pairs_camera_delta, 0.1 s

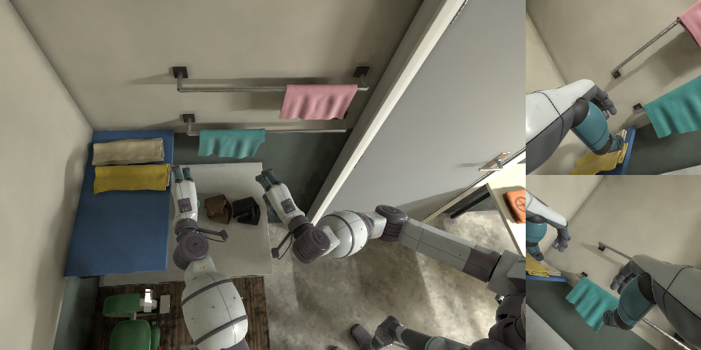R 4 44 1039, -40 -27 88, -23 -89 -38, 50, tips 21 23 153, 29 93 154, 6 93 155. L -250 27 1015, -27 -30 91, 14 93 35, 49, tips 21 -23 153, 30 -93 154, 6 -93 154. Base. Camera 2227, 8 -48 -87

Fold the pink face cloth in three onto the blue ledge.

R: position x=+8 y=-2 z=+1 rotation rx=+1.1 ry=-0.5 rz=+0.4 grip=+1 thumb thumb_x=+0 thumb_y=+0 thumb_z=+0 middle middle_x=+0 middle_y=+0 middle_z=+0 | L: position x=+9 y=-4 z=+1 rotation rx=+1.4 ry=-0.5 rz=+0.1 grip=+1 thumb thumb_x=+0 thumb_y=+1 thumb_z=+0 index index_x=+0 index_y=+0 index_z=+0 middle middle_x=+0 middle_y=+0 middle_z=+0 | base forward=+0 left=+0 turn_left=+0.0
